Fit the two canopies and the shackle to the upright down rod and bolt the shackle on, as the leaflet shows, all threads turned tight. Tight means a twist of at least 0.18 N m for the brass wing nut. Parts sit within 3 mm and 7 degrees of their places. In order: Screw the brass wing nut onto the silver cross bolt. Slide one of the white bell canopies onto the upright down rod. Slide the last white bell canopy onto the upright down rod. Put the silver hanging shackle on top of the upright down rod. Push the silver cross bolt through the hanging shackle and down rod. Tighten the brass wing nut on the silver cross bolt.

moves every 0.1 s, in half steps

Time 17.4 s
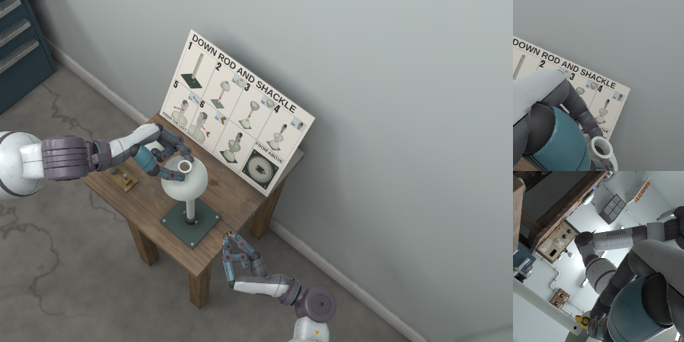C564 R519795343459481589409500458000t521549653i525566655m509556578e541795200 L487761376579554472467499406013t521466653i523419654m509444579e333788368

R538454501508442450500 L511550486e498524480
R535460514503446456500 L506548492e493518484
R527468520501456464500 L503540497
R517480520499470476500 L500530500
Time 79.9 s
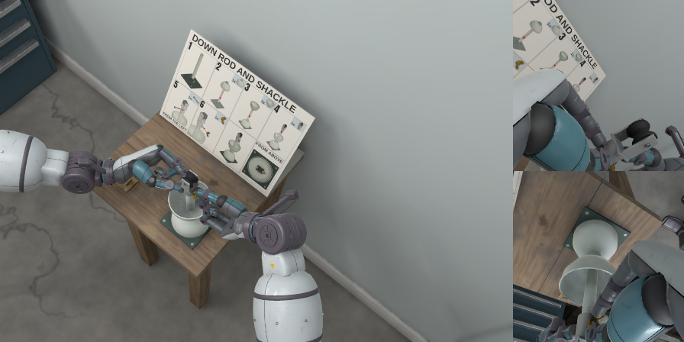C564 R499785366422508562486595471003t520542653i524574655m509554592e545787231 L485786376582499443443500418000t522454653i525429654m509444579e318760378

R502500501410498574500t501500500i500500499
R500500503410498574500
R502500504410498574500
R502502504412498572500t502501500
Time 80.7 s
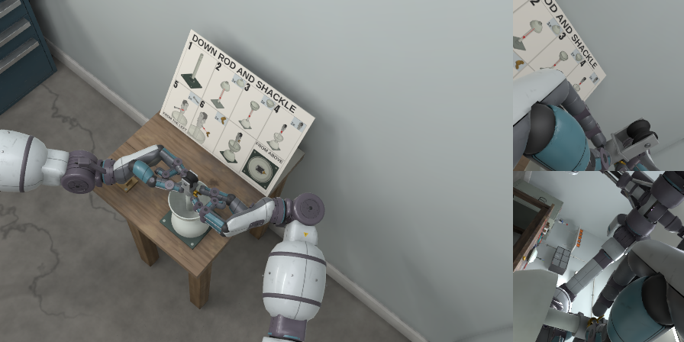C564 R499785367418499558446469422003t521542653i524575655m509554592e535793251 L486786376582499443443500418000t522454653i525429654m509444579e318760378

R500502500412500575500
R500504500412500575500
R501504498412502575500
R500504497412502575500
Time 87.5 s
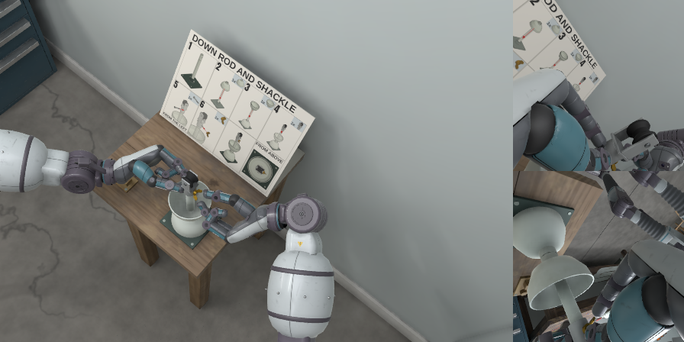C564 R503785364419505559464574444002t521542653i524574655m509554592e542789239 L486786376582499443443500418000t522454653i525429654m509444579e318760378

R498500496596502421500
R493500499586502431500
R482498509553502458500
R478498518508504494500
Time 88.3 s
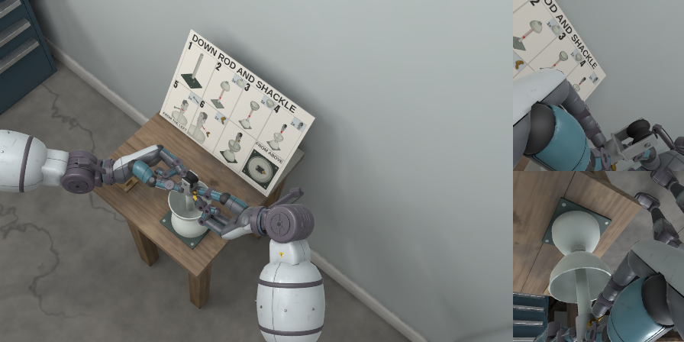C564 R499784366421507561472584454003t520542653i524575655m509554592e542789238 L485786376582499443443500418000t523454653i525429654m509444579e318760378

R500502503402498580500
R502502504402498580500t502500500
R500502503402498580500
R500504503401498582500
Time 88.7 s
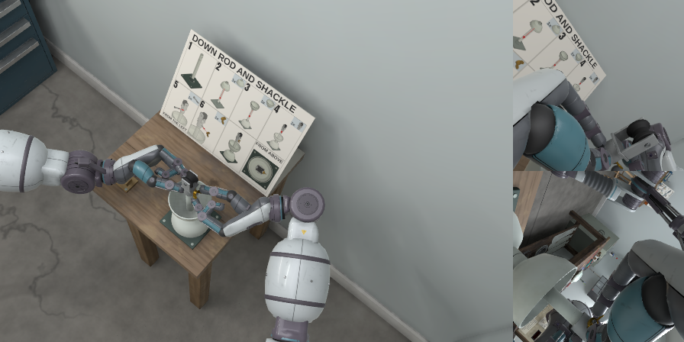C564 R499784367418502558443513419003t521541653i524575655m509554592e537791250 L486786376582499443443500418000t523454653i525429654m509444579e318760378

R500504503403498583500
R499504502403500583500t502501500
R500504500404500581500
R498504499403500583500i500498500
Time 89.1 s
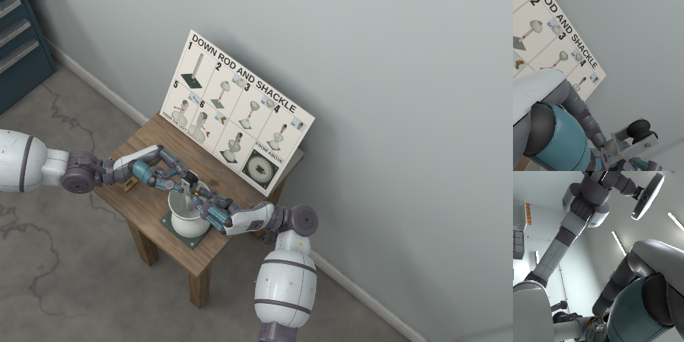C564 R499785367419497559458433439003t521541653i524575655m509554592e530800248 L486786376582499443443500418000t523454653i525429654m509444579e318760378

R498504499403502583500
R500506497403502583500
R501504496403502583500
R500504497413502576500i499499500
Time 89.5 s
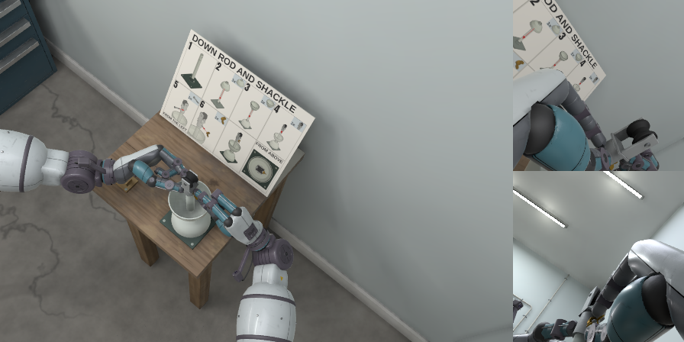C564 R499785367422494562507400499003t522541653i524574655m509554592e526810228 L485786376582499443443500418000t523454653i525429654m509444579e318760378

R500504497448504547500t501501500
R501504498481504520500
hold
Rt501502500
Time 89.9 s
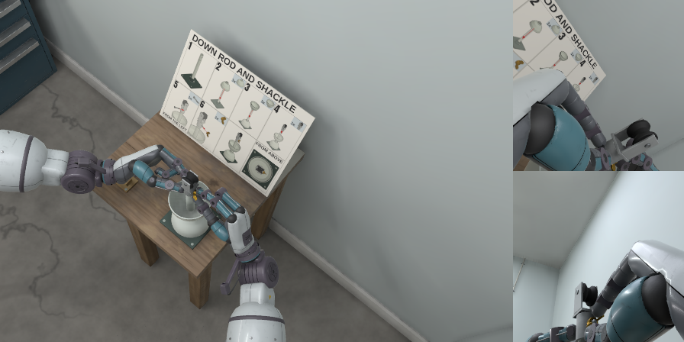C564 R499786367424493565527406521003t522541653i524574655m509554592e525812219 L486786376582499443443500418000t523454653i525429654m509444579e318760378

Rt500502500
R504500498525500479500
R508498496561500449500i500499499
R514498496586500431500
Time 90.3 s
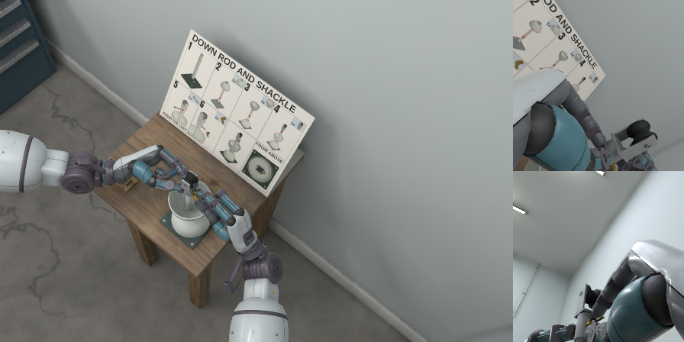C564 R500785366424492564513401503001t522542653i524573655m509554592e525811224 L486786376582499443443500418000t522454653i525429654m509444579e318760378

R514498496594500425500t500500499i500501500
R512498495592498423500t500499500
R512494492594498422500
R508496494592498420500
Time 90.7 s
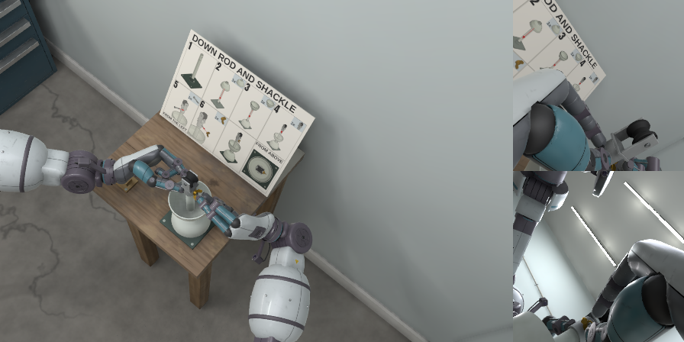C564 R502785364421493560464425444002t522542653i524574655m509554592e528803244 L486786376582499443443500418000t522454653i525429654m509444579e318760378

R505496497592498420500
R503496500592498420500
R503496500592498420500
R503494497589498421500
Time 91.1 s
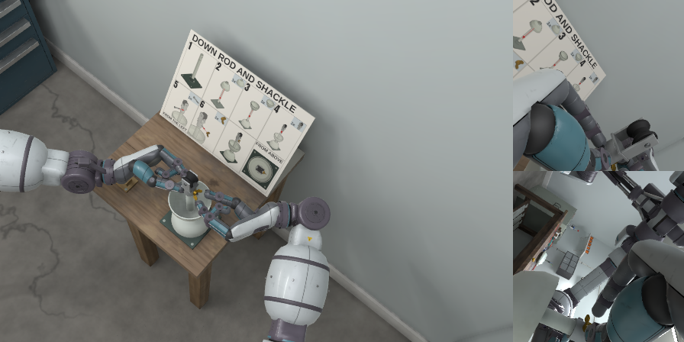C564 R503785364418498558442500418002t522542653i524574655m509554592e535793249 L486786376582499443443500418000t522454653i525430654m509444579e318760378

R500494497589500421500
R500496497591500422500
R500498497592500423500
R500498497592502423500
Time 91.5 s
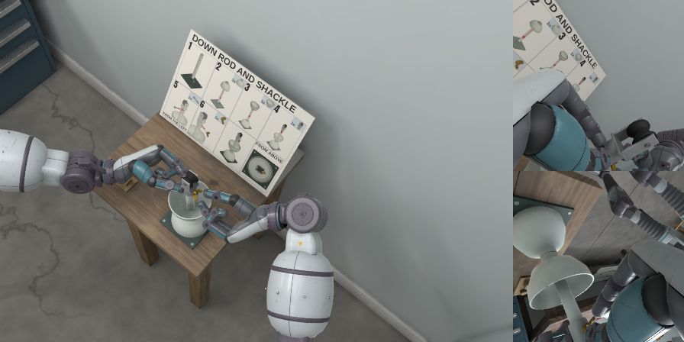C564 R503784364419505559464574443002t522542653i524574655m509554592e542790240 L486786376582499443443500418000t522454653i525429654m509444579e318760378

R497500497591502425500
R489498504566502446500
R477498515530502476500
R479500519482502516500e489506535
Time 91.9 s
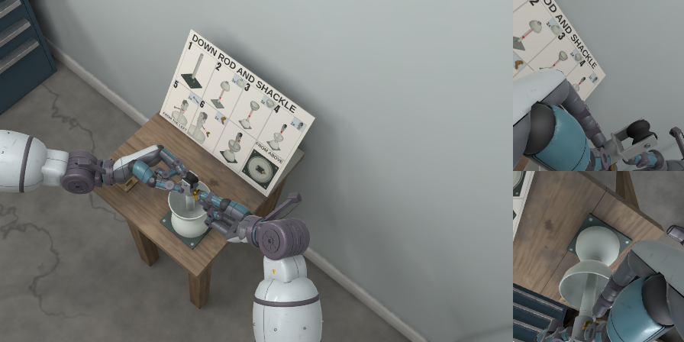C564 R502784364421508561497599484002t522542653i524574655m509554592e543792228 L486786376582499443443500418000t522454653i525429654m509444579e318760378

R488502511438502550500e488496571
R499502504413502571500
R503502503406500575500
R503502503405498577500
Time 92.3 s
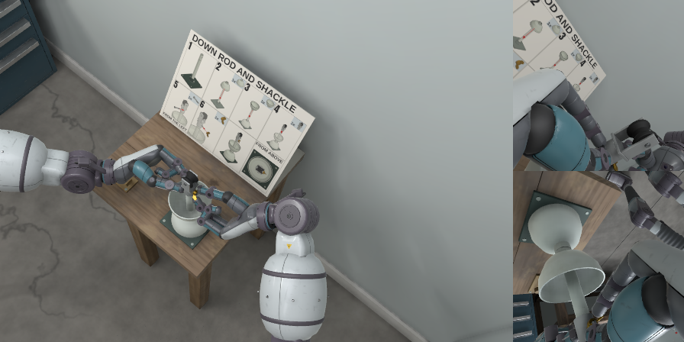C564 R499785366420506560461571441003t521541653i524574655m509554592e540791242 L486786376582499443443500418000t523454653i525429654m509444579e318760378

R500502503405498577500
R500504503406498578500
R500502503406498578500
R499502502406498578500
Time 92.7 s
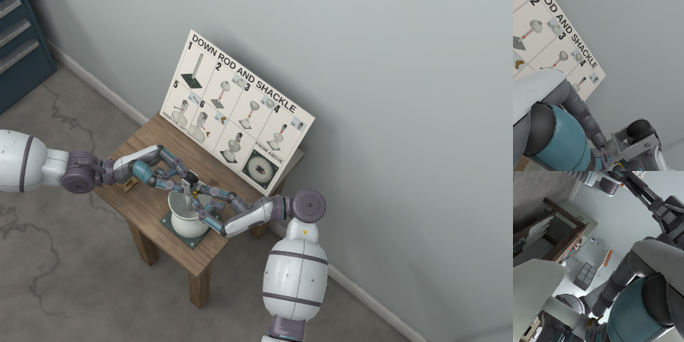C564 R500785366418501558442495418003t521541653i524575655m509554592e534794252 L486786376582499443443500418000t523454653i525429654m509444579e318760378

R499502502406500578500
R499504502407500581500
R500504500407500581500t502501500
R498504499407500581500t501502499
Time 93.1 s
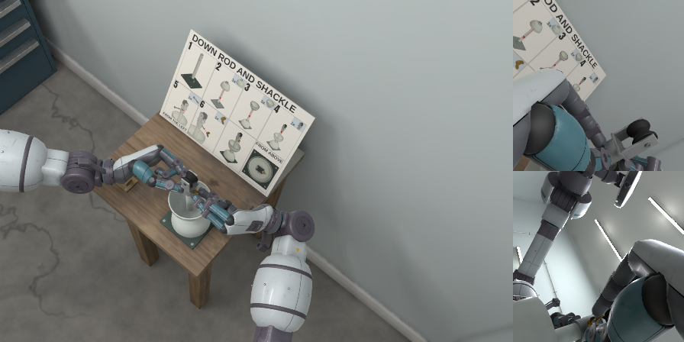C564 R499785367419495559465423447003t521541654i524575655m509554592e527803246 L485786376582499443443500418000t523454653i525429654m509444579e318760378

R500504497405502580500
R500504497405502580500
R501504498408502580500
R501504498433502559500i499499500
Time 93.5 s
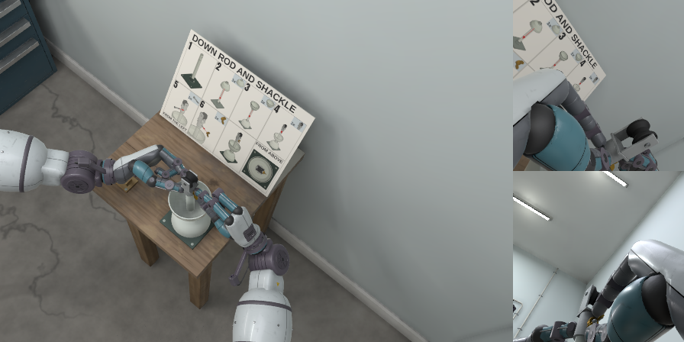C564 R499785367422494563514401508003t521542653i524575655m509554592e524812225 L485786376582499443443500418000t523454653i525429654m509444579e318760378

R501504498467504530500
R500502500491504511500
hold
Lt500484494
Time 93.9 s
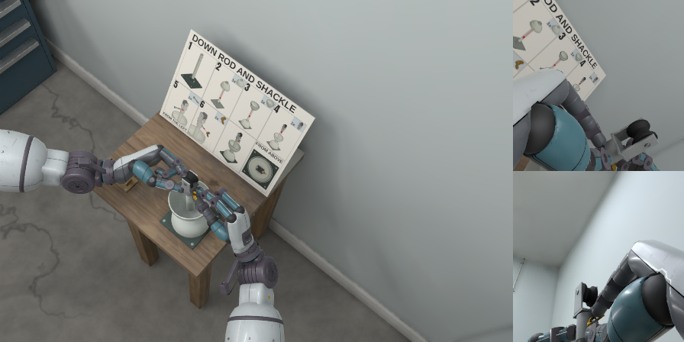C564 R499785367424493565527406522002t521542653i524575655m509554592e523813218 L486786376582499443443500418000t523454653i525429654m509444579e318760378

R503502500511500493500t501501500
R508500496541500466500i500499499
R512498495573500441500t501504499i501493498
R514498496588500428500t501511497i502486496m500500497
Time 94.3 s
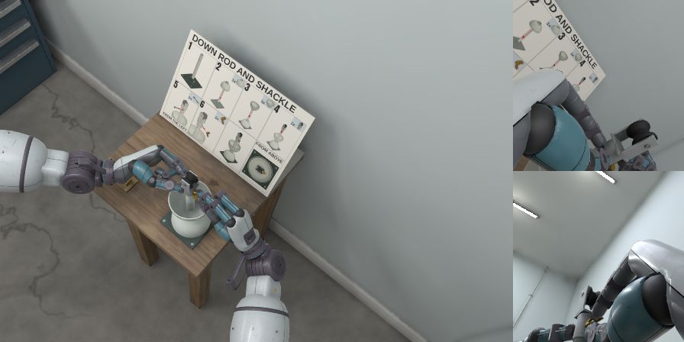C564 R500785366423492564507400496000t522543653i524572654m509554592e523812227 L486786376582499443443500418000t521454653i525430654m509444579e318760378

R511498496590498426500t502518494i504481493m500499496
R511496493590498426500t499495502i499506502m499500500
R511496493589498423500t499495502i498506502m500500503
R508496496589498424500t499495502i498507502
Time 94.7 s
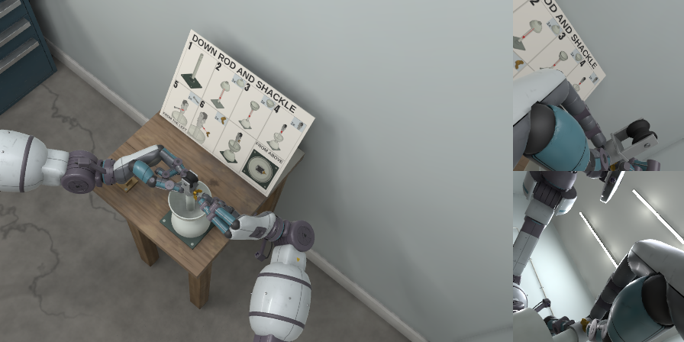C564 R502785364420493560461430440000t522545653i525570654m508554591e528803245 L486786376582499443443500418000t522454653i525430654m509444579e318760378

R504496498588498422500
R501496498588498422500
R501496498588498422500
R501496498588498425500
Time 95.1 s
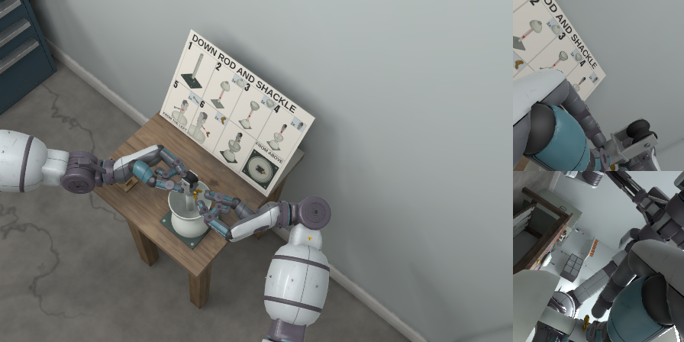C564 R502785364418499558442503418000t521543653i524572655m509554593e535794250 L486786376582499443443500418000t521454653i525429654m509444579e318760378

R500496497588500425500 Lt502484495
R500496497588500425500
R500496497588502425500
R500498497587502427500
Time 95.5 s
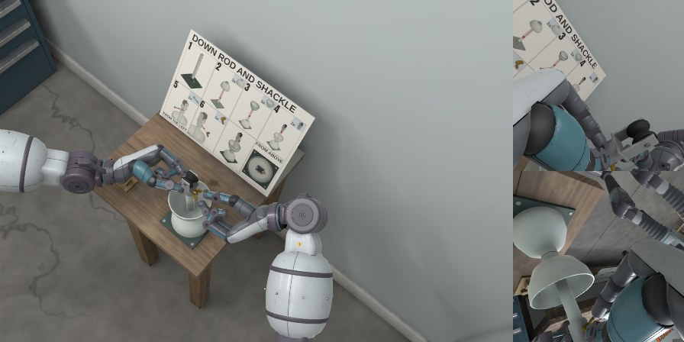C564 R503784364419505559464575444000t521543653i524573655m509554593e541791240 L486786376582499443443500418000t522454653i525429654m509444579e318760378

R497500497588502428500e506518414
R497500497588502428500
R494500501579502436500
R484498510548502461500
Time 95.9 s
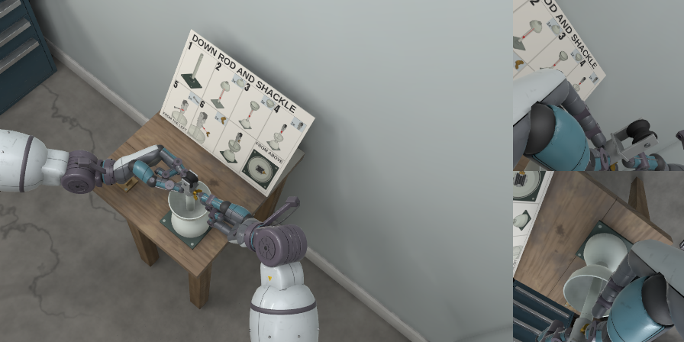C564 R502785364422508562510600499000t521543653i524573655m509554593e541795223 L486786376582499443443500418000t522454653i525429654m509444579e318760378

R478500518508502496500
R483502517459504536500
R495502509422502563500
R502498504406500575500e496478598
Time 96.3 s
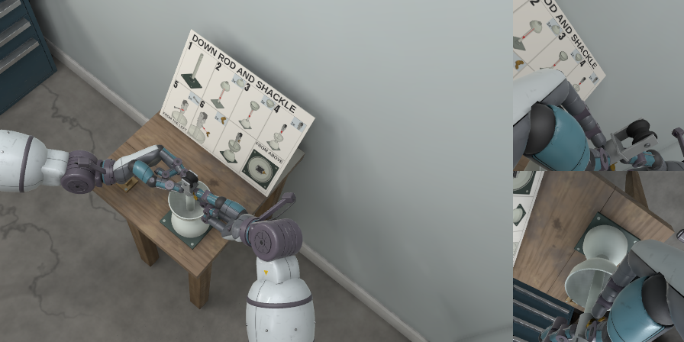C564 R499785366423507563500599489000t521543653i524573655m509554593e541794231 L485786376582499443443500418000t521454653i525430654m509444579e318760378

R503500503404498579500
R500502503404498579500t502501500
R500500503404498579500
R500502503404498579500i500499500
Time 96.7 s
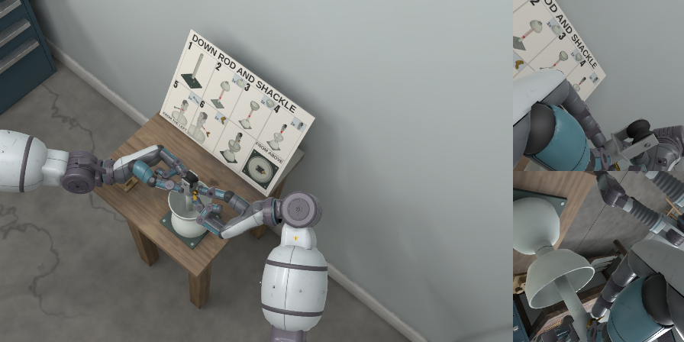C564 R499784366419504559451550429000t520543653i524573655m509554593e537792247 L486786376582499443443500418000t522454653i525429654m509444579e318760378

R500504503404498579500t503501500
R500504503405498580500
R500504503405498580500
R499504502405498580500
